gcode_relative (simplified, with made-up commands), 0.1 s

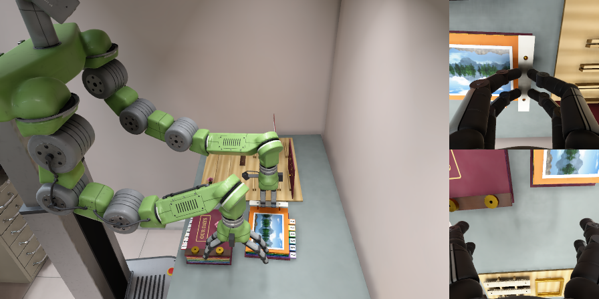R 472 -257 105, 0 1 -100, 98 -19 0, 126, tips 18 -88 138, 18 88 138, -18 88 138, -18 -88 138. L 610 -19 74, 1 1 -100, 18 98 1, 7, tips 19 11 145, 18 -12 145, -18 -12 145, -18 14 146. Base. Camera 465 -847 904, 0 82 -57, 100 -5 -7

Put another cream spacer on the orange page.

T2 G91 G1 X0.0 Y-0.1 Z-2.7 A0.0 B0.0 C0.0 S0.0
